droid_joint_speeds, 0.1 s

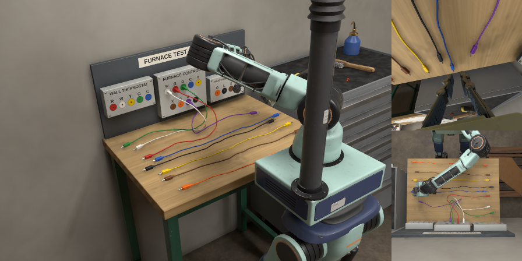R joints -35 70 -71 102 51 39 38, 538 -257 84, 5 -57 -82, 99 10 0, 21. Torso joints 407. Base. Camera -622 742 785, 77 -42 -48, -51 -86 -6

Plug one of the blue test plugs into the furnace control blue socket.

[0.10, 0.18, -0.01, -0.12, 0.00, 0.10, 0.26, 0.85, 0.000, 0.000, 0.000, 0.00]
